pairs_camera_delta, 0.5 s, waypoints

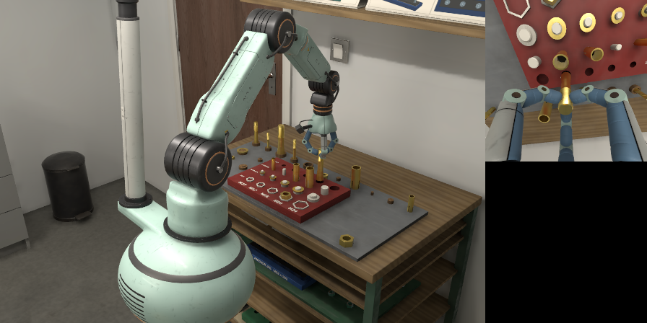R 255 -19 1678, 3 90 44, -2 -44 90, 14, tips 0 -16 132, 13 7 132, -12 7 132. Base. Camera 1681, -3 -90 -44

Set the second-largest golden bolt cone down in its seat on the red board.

position x=+0 y=+3 z=+2 rotation rx=-0.1 ry=+0.0 rz=+0.0 grip=-14 thumb thumb_x=+0 thumb_y=+11 thumb_z=-7 index index_x=-16 index_y=-8 index_z=-12 middle middle_x=+16 middle_y=-11 middle_z=-13 | base forward=+0 left=+0 turn_left=+0.0
